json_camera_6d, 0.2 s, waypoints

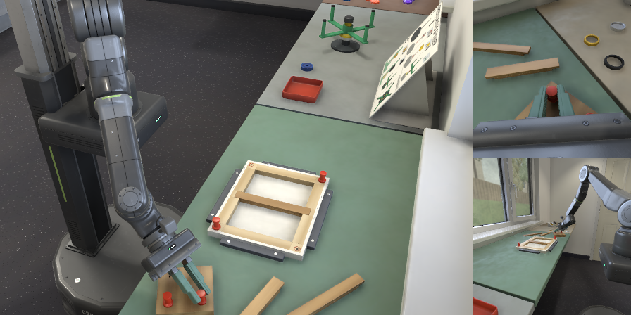R -74 272 978, 59 80 -7, -68 45 -58, 16. Base. Camera 856, -1 -79 -61
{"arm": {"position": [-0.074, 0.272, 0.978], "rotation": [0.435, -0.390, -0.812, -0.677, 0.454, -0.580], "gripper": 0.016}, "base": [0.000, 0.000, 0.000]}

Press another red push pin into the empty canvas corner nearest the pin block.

{"arm": {"position": [-0.074, 0.271, 0.977], "rotation": [0.441, -0.387, -0.809, -0.676, 0.449, -0.584], "gripper": 0.001}, "base": [0.000, 0.000, 0.000]}
